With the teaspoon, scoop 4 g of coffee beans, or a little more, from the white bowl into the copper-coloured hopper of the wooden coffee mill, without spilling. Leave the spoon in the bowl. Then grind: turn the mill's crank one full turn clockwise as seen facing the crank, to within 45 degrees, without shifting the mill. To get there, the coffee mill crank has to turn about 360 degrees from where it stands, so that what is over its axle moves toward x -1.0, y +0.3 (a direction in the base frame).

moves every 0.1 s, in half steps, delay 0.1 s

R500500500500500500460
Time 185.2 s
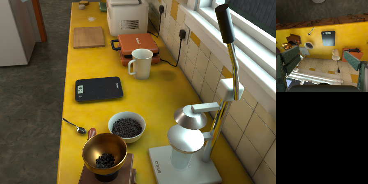C537 R414565473540590483498520598164e285472361

R505504497500502500460
R513512490502504501460
R527526476502508504460
R543538463502512507460
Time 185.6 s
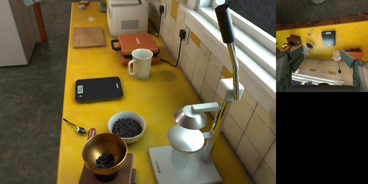C537 R416567471539591482500519598132e285472362

R559550453505516509460
R569558443505520509460
R575564437505522509460
R577566437505522509460
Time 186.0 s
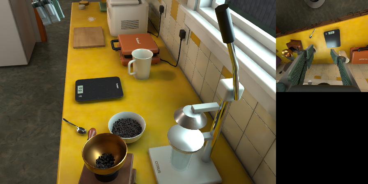C537 R430579460529594482512515598066e289471370

R577564437505522509464
R576566438505522509500
R577566437506522508500
R577564437506520508500
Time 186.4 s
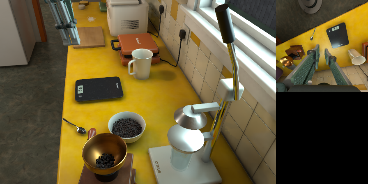C537 R447594446518597484527511596022e301470380

R576566438506520508500
R577566437508522506500
R577566437506522505500
R577566437506520505500
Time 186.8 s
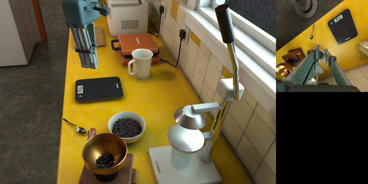C537 R464609432509599489541506591022e318471387

R579566438508520506500
R577564437509520505500
R576570441507520503500
R569574443506516502500
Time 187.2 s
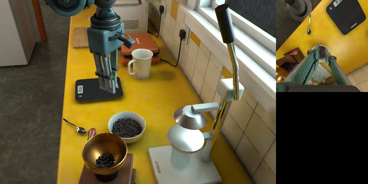C537 R481624418502600496555502584022e339476389

R560574451504512501500
R547568461503508500500
R533552475501504498500
R520534485498502499500
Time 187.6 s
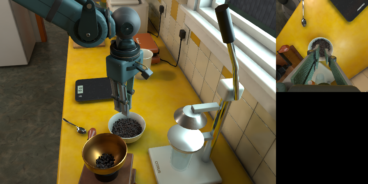C537 R494640408499600501561500579022e359483388

R508518494
R504508498
R501502498
hold
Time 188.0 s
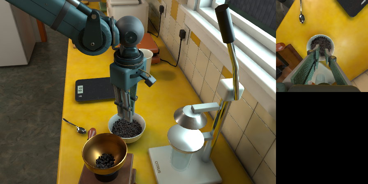C537 R496644407500600500562500579022e363485388

hold
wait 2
R510502510500500500508
R519504524
R532510536
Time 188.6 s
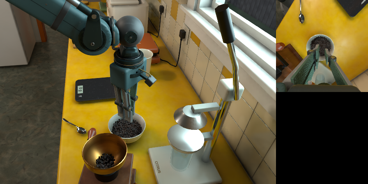C537 R496644407500600500562500579022e364485389

R537516543
R531526535
R518534522
R508538512
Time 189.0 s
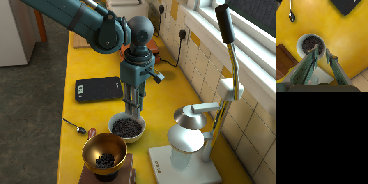C537 R503648416499600499562501579030e372490392

R505536507
R503526505
R510518510
R515508517
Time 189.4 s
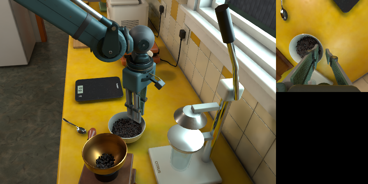C537 R505655418500600500562500579030e376493394

R518502522
R521502525
R521502525
R515500520
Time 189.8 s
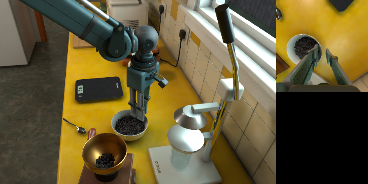C537 R509656422500600499562501579030e380495396

R510500513
R505500507
hold
hold
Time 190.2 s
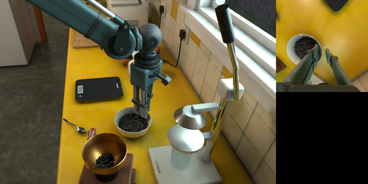C537 R511656425500600499562501579030e381496397

hold
hold
R498494499500500500492
R497484497
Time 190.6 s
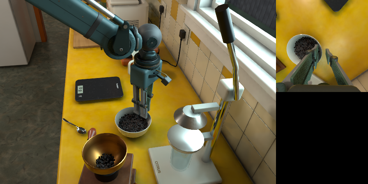C537 R511656425500600500562500579030e381496397

R489466494
R479454494
R454456493
R428468493
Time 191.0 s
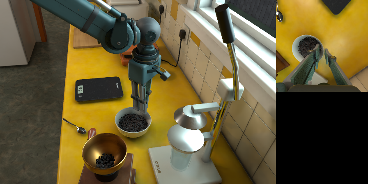C537 R509649424500600500562500579022e376493396

R401480495
R389492494
R383500495
R383508495
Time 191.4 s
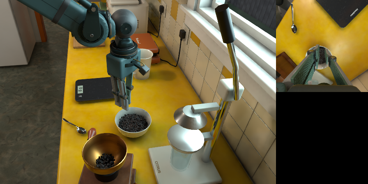C537 R489644423501600500562499579022e359484393

R386518495
R386528495
R387534496
R389538494
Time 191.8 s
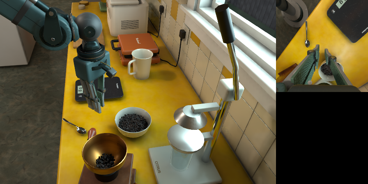C537 R463648422502600500562499579022e343477391

R397542494
R410542496
R437534498
R464524497
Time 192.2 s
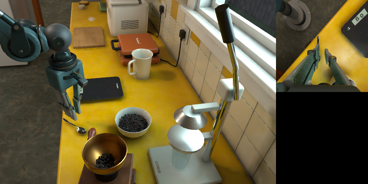C537 R440657420502600500562499579022e333474389

R486514499
R494506501
hold
R500500500
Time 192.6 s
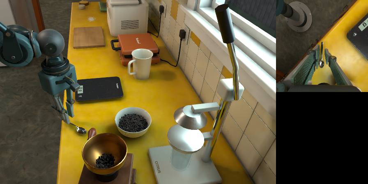C537 R435661420501600500562500579022e333474390

hold
hold
hold
R500502500
R500508500
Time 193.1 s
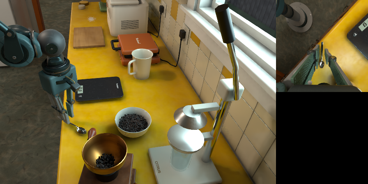C537 R435661420500600500562500579022e334475390

R500510500
R500510500
R500512500
R502512501
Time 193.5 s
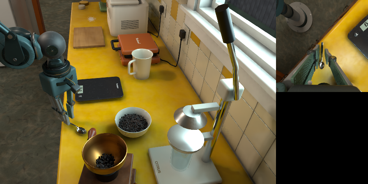C537 R435663420500600500562500579022e336475390

R502510501
R500510500
R498512499
R498512499
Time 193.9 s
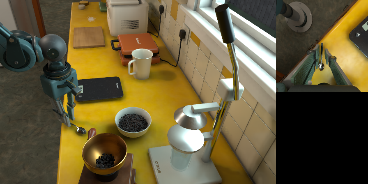C537 R435665420500600500562500579022e338476391

R500510500
R502510501
R500510500
R500500500
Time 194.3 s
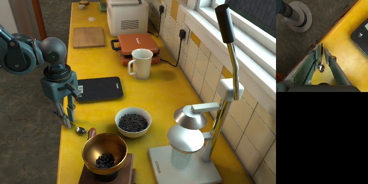C537 R435668420500600500562500579022e341477392

hold
hold
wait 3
R501502498500502500478
hold
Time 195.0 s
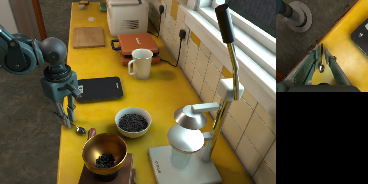C537 R435668420500600500562500579022e341477392

hold
R500502500
hold
hold
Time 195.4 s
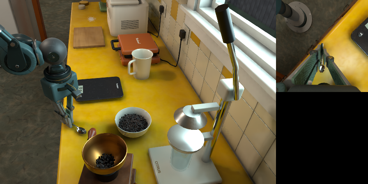C537 R435668420500600500562500578008e341477392

hold
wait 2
R500494500
R502484501
R508468499501508498500
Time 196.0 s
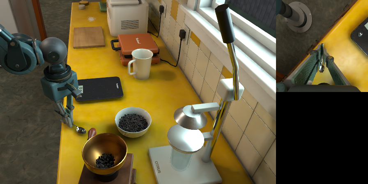C537 R435667420500600500562500578007e340476392

R517456498502518494500
R529446496502532488500
R545440495503548484500
R559438494506562479500
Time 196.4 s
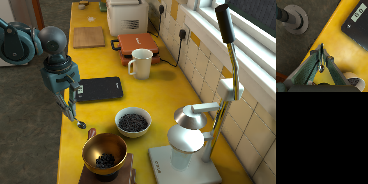C537 R440656420505600500576496565007e332474389

R566438492509570476500
R569438491512572476500
R572440491513572474500
R576446492516572474500
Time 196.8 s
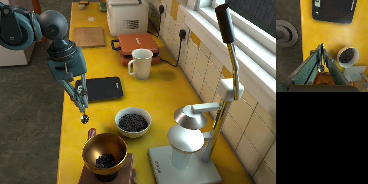C537 R455642418519598501597481517007e323472386

R579454492519572474500
R584468491523570475500
R590482491526568475500
R594494489529568474500
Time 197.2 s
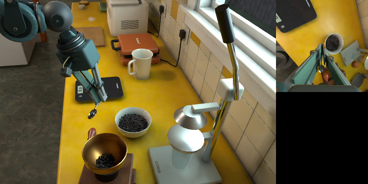C537 R473633416535594502587468461007e322472385

R596498490529568474500
R597498489531566474500
R597498489536564475500
R597498489539562475500
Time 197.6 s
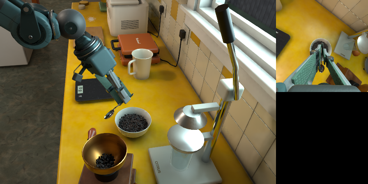C537 R494633414551586501549471418007e332474387

R597500491540558476500
R587500491535550479500
R574500491528540481500
R553498494519526487500
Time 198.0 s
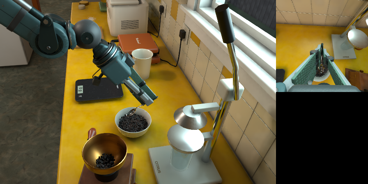C537 R514633412563578500509493401007e345478388

R534500497509512492500
R515500497504506495500
R506500499
hold
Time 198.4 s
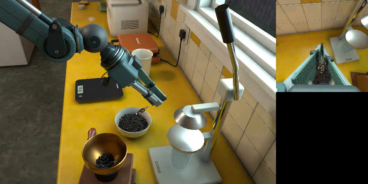C537 R520633412567574499499500400007e350480389

hold
hold
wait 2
R498506499500500497500
R498516499501500493500
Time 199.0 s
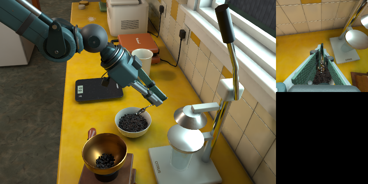C537 R520633412567574499499500400007e350480389

R497530497500500487500
R494540498500500484500
R491542498500500487500
R488540498499500494500
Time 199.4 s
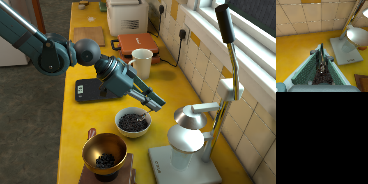C537 R519640411575566499499500400007e355481390

R487536500
R484530500501500508500
R486524501502500517500
R486520501500500523500
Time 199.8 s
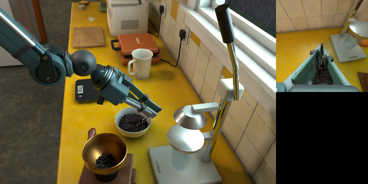C537 R516648411574567499499500400007e360484391

R487518500500500526500
R487516500500500526500
R487512500501500524500
R487510500501500524500
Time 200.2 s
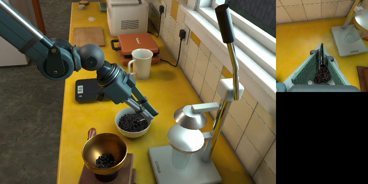C537 R513651411561579499499500400007e360484391

R490506500501500524500
R492504501500500526500
R497500500500500528500
R502498501501500527500
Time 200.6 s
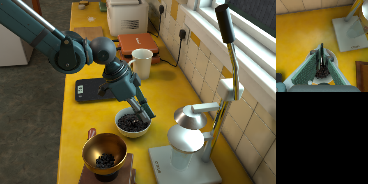C537 R511653411545589499499500400007e361484391

R506498499501500527500
R508496499501500527500
R511494499500500528500
R511494499500500528500
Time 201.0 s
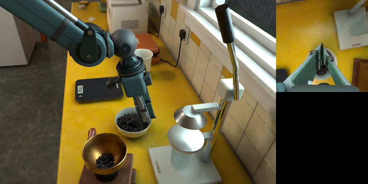C537 R513652411525597500499500400007e367487390

R510496500500500528500
R510494500501500527500
R507492501501500521500
R504494501500500513500
